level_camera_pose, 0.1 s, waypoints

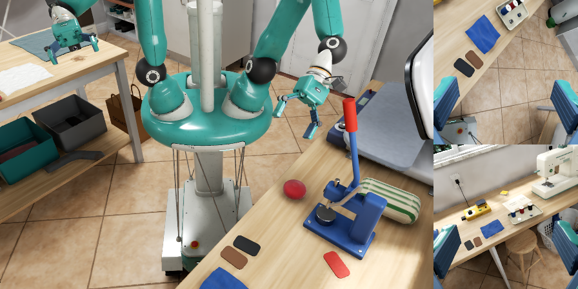R -369 359 791, 42 17 -89, -90 15 -40, 96. L 185 487 642, -48 59 -65, -80 -60 4, 96. Camera 858, 0 64 77, 100 0 0
R408590448542517411410515460096 L546622411452559435420440504096

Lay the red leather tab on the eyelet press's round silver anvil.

L544626405453559434418443507096
